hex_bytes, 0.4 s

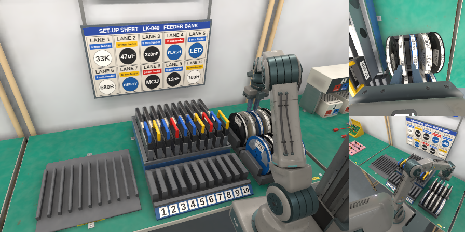R 398 636 971, 1 100 1, 96 -1 29, 24. Base. Camera 827, 2 58 81, 100 -3 0

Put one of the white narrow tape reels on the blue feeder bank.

82278A7F98198127F1C85800800800
